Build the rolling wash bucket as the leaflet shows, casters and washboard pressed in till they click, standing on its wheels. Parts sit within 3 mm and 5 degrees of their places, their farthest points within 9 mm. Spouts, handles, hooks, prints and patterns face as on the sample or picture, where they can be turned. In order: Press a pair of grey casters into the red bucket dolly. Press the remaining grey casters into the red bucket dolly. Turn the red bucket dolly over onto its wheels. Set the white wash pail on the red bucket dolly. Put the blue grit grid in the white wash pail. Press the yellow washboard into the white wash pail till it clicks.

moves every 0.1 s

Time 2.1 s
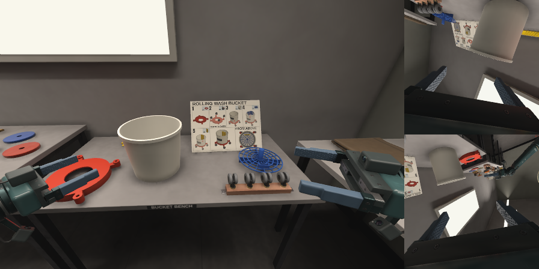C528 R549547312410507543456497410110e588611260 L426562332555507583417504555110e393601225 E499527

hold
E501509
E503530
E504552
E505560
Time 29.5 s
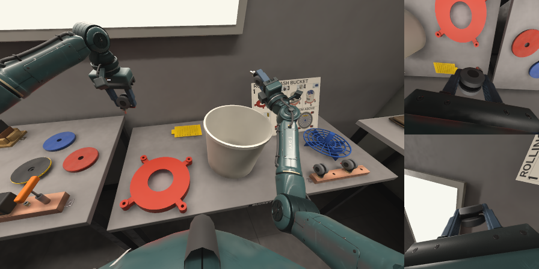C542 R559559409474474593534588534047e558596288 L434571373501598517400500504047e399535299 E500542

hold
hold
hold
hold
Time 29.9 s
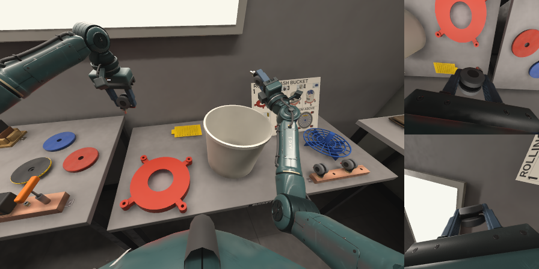C542 R559559409474474593533588534047e558596288 L434571373501598517400500504047e399535299 E500542

R500495501502501499500 L500503500
R501489502504503499500 L500506500
R502480503507505498500 L500512500
R502473504510507497500 L499517500
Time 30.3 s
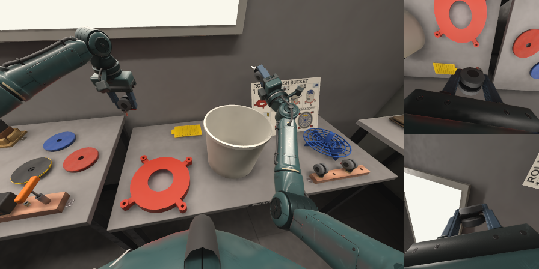C542 R560553410478468592537584539047e557595289 L434575373501598517400500505047e398536299 E500542

R500465505513508496500 L499523499
R496462504515508496500 L499525500
R487461500517507496500 L499526500
R477464495517505496500 L500526500
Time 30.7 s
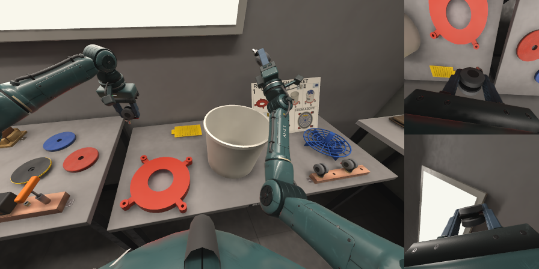C542 R556538411484449585546572552047e550590294 L434585373501598517400500505047e397541299 E500542

R466467490517503495500 L500527499
R458471486516501494500e476492500 L499527499
R455480484512501494500e486501494 L499527500
R454490482506501494500e493510489 L500526500
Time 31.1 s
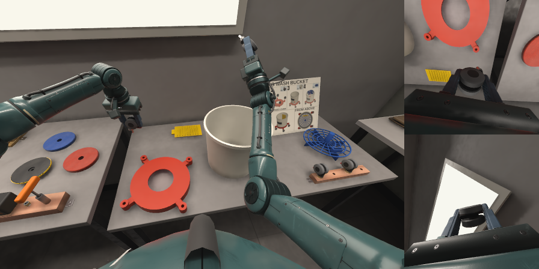C542 R541528406482436574551558563047e540586295 L433595373501599517400500504047e397546298 E500542

R455502480499501493500e502520483 L501526500
R455512479493501492500e515526480 L500526499
R459519481489500492500e534525484 L499524499
R463521482488500492500 L499521500
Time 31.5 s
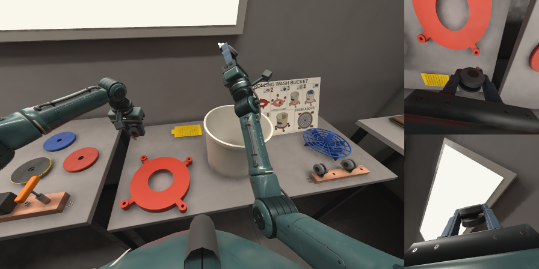C542 R522532397476445580559558557047e545595287 L433607373501598517400500505047e397550297 E500542

R464524481486500492500e568504503 L500521500
R460528479484499491500e563492509 L500523500
R456533478482498490500e544486511 L500524500
R455533477482498489500e523486511 L499523500
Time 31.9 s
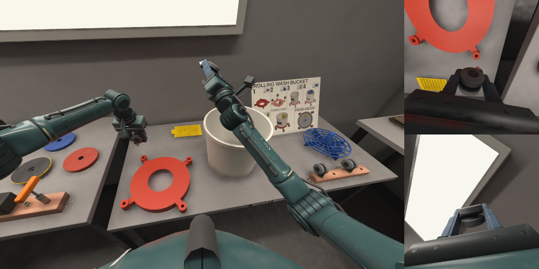C542 R505544388470468590566561544047e568594289 L433616373501598517400500505047e398554297 E500542

R455532477482498489500e508488510 L499518500
R456531476483497489500e497490510 L500512500
R457530476483497489500 L500507500
R460531475483497489500
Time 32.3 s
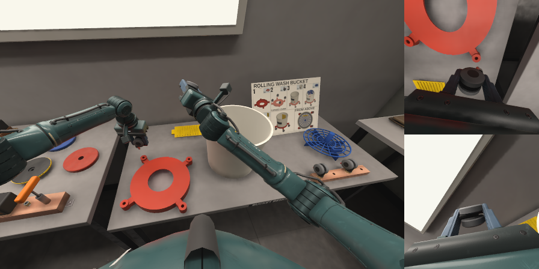C542 R488556378464495593574559531047e568591293 L433621373501598517400500505047e399557297 E500542

R465530474483497489500
R474532471483497489500e489497504
R485533469484498489500e494500501
R496535467484500488500e498504497
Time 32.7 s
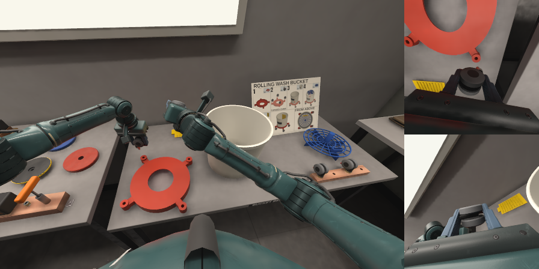C542 R479570366463523590582553521047e563590295 L433621373501598517400500505047e399557297 E500542

R503537465484501488500e499506494
R506537464484501488500e499507494
R507537464484501488500e497507493
R507537465484501487500e495507493
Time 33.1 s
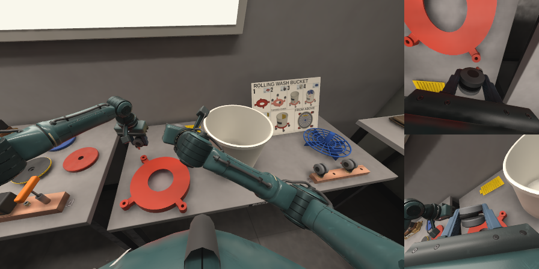C542 R480583353469545584590543510047e563593292 L433621373501598517400500505047e399557297 E500542

R507536464484501487500e494507493
R507537464484501487500e493508492
R507536464484501488500e493507493
R507536464484501488500e494504496
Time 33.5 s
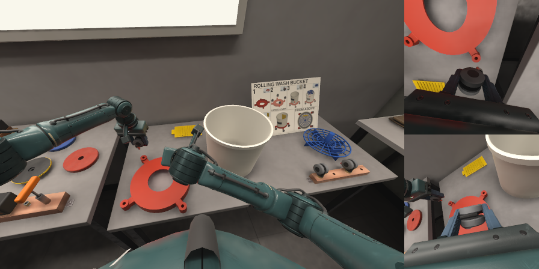C542 R484600336482570569597525500047e560596289 L433621373501598517400500505047e399557297 E500542

R507536464484501488500e494505495
R507535464483500488500e492507492
R507534465484500488500
R506529469486500490500
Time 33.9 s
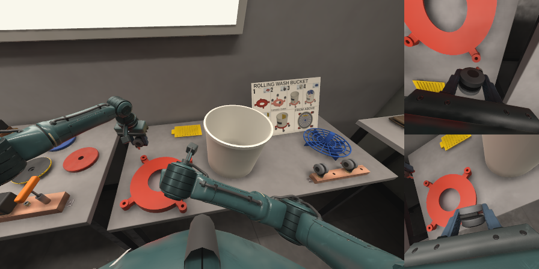C542 R487615322496586551600507496047e558598286 L433621373501598517400500505047e399557297 E500542

R505524475489500492500
R503516483492500494500
R502510490495500497500
R500504496498500499500
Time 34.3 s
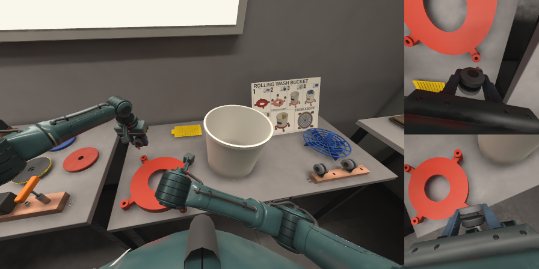C542 R488621315502591542600500495047e555601282 L433621373501598517400500505047e399557297 E500542

hold
hold
hold
R500505501 L501506500
R499512502500500499500 L501513500501501500500
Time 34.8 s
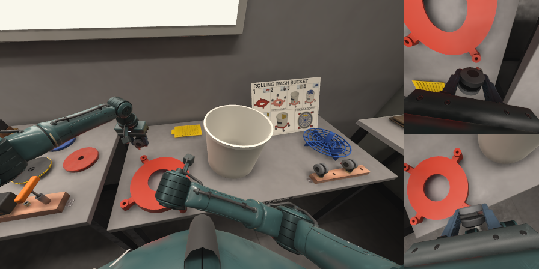C542 R488622315502591542600500495047e555601282 L433623373501598517400500505047e399557297 E500542

R498521503500501498500 L501522501
R497525503 L500525502
R498525502501501499500 L501526501500501500500
R499521502 L501522501
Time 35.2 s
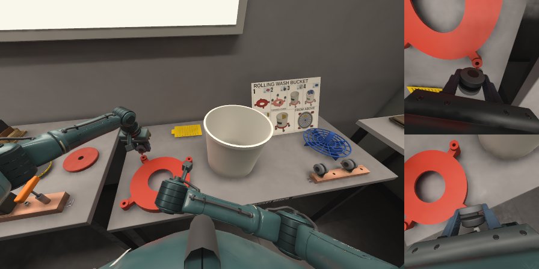C542 R487632317505590543600497494047e556603280 L434633374501598518400500506047e401561297 E500542

R499516500e503501499 L500517500
R500512500 L500512501
R500511500 L500510500
R500512500 L500511500e504501503
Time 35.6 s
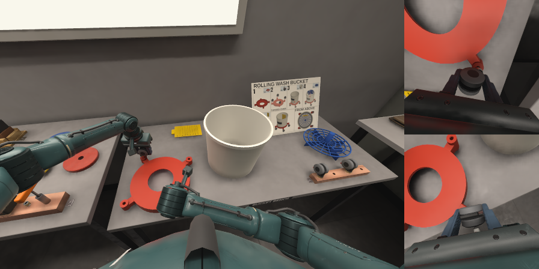C542 R486637316505590543600498494047e557603279 L434638374501598518400500506047e403564297 E500542

R500512500 L500512500
R500512500 L500512500
R500511500 L500512500
R500510500 L500511500
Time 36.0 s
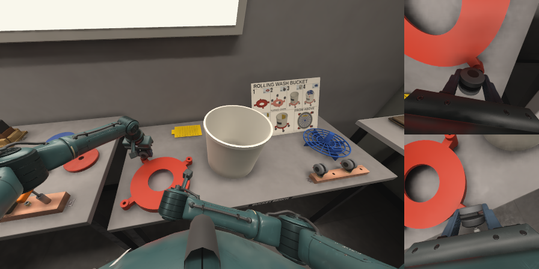C542 R486641317504590544600498494047e557604279 L433642375501598518400500506047e404565299 E500542

R500513500 L500515500
R500516500 L500518500
R500518500 L499520500500500500500
R501519500 L500522499
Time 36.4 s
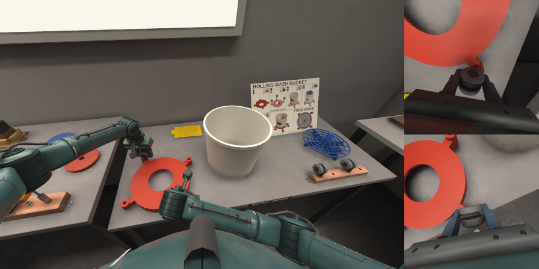C542 R486641318504590544600498494047e556604279 L433642376501598519400500506047e405566300 E500542

hold
L500522499
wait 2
R500516500 L500519499
R500513500 L500514499
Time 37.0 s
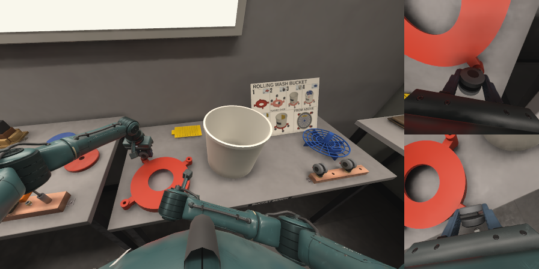C542 R486641318504590544600498494047e556604279 L433642376501598519400500506047e405566300 E500542

R501507500 L500508499
R501501500 L500501499
R501497500 L500497499
R500494500 L500494499
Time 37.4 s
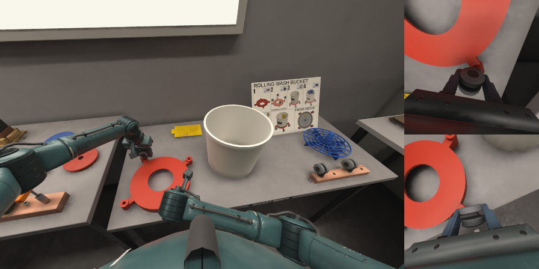C542 R487640316504590544600498494047e557604277 L434641374501598519400500506047e404565297 E500542

R500494500 L500493500
hold
hold
hold
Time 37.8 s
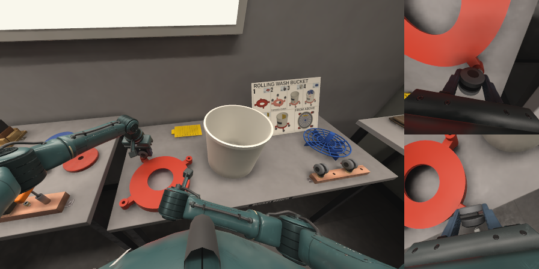C542 R486639316504590544600498494047e557604278 L434640374501598518400500506047e404565298 E500542

R495500499 L495498499
R489500498 L489498497
R483501496 L483500496
R483502496 L483501496
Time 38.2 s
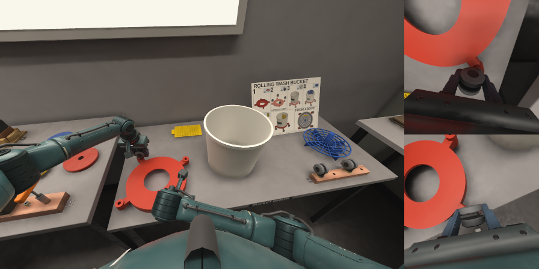C542 R481640316504590544600498494047e553604278 L429641373501598519400500506047e402564296 E500542

R488503497 L488502497
R494504499499500499522 L494503498499500500522
hold
hold
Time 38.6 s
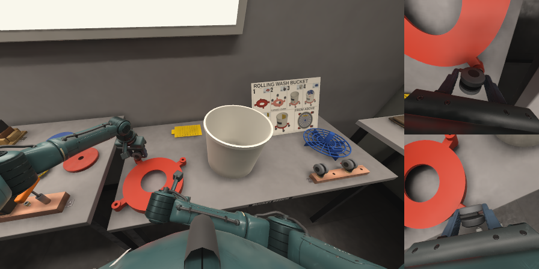C542 R479641316504590544600498495047e550604277 L426641373501598518400500506062e401565295 E500542

hold
hold
hold
hold
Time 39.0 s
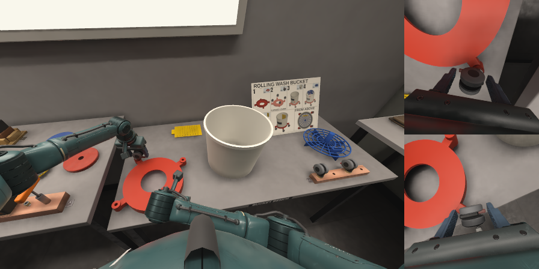C542 R479641315505590543600498494069e550604277 L426641373501598518400500506069e401565295 E500542

hold
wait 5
L501501501
hold
L500500500
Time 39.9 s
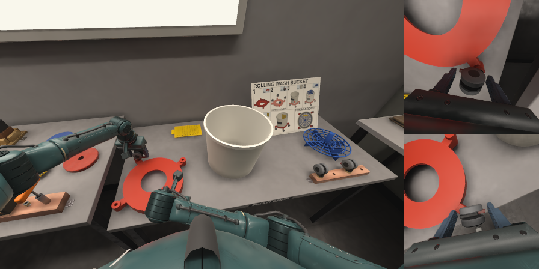C542 R479641315505590543600497494069e550604277 L427642373501598518400500506069e401565296 E500542

hold
R500500499
R500496498e501498503 L500495499
R500490495 L500489498
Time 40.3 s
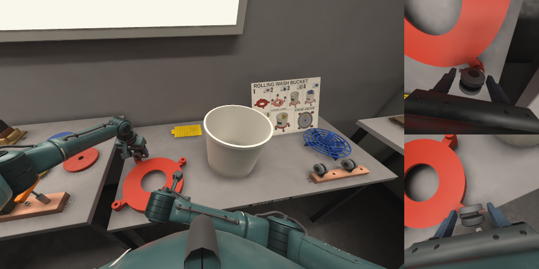C542 R479641315505590543600497494069e550603278 L426642373501598518400500506069e401565295 E500542

R499481491 L500479497
R499474488 L500471495
R500470488500498500500 L503465492500498500500
R504471489500496500500 L507466489500495499500
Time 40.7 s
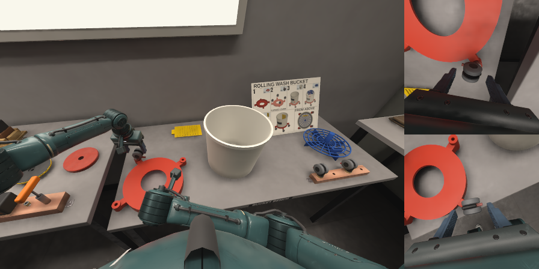C542 R479631311504590543600498495069e549603279 L427630370501598518400500505069e396560293 E500542

R509478495499492500500 L515472486499492498500
R515486502499488500500 L521481484498488498500e495492498
R521495508499484500500 L527489482497485497500e500495502
R525500511499482500500 L531494480497482497500e503499503
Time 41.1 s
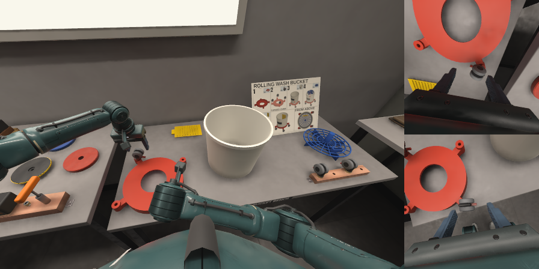C542 R484624311497591542599498511069e556602281 L435621364501599516401503489069e393556292 E500542

R528503511499481500500 L534497479497481497500e505502504
R529503509499481501500e548491505 L534498479497480497500
R530502507499480501500 L533498479497480497500
R530501506499480500500 L534497479497480497500
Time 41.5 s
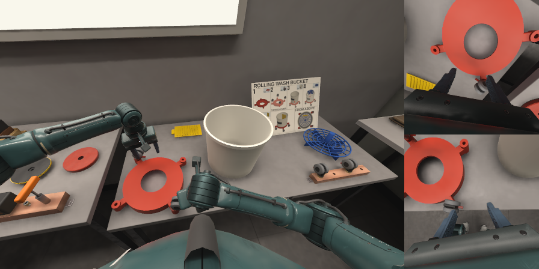C542 R496625314485591539592499539069e576598283 L448620355501599512408506462069e396557294 E500542

R530502506498481500500 L534497479497481496500
R530503506498481500500 L534497479497481496500
R530502506499481501500 L533497479496480496500
R530502506499480501500 L534497479496480497500
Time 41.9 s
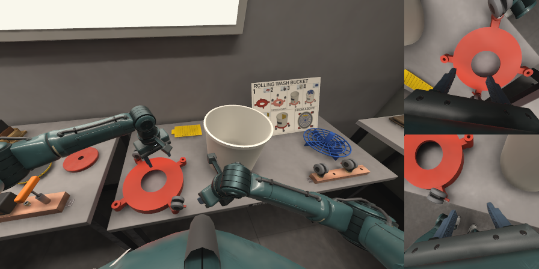C542 R509626317475592531578500563069e594592281 L462618346503600509422508438069e400560297 E500542

R530502506499480501500 L534497479497480497500
R530502506500481501500 L534498479497480497500
R530502506500481501500 L534498479497480496500
R531502506499480500500 L534497479497481497500
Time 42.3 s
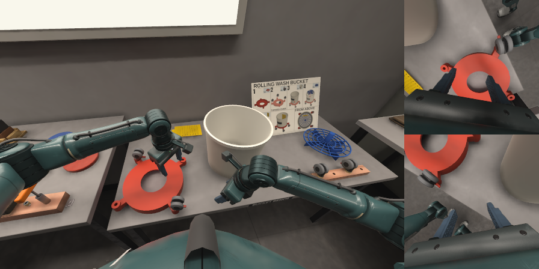C542 R521626319466591523558501582069e609583276 L476617337506600505443508418069e406564300 E500542

R531502505499480500500 L534497479497481497500
R531501504499480501500 L534497480497480497500e519507507
R531501503500480501500 L534497479497480496500e520506507
R532501503500481500500 L534497479497480496500
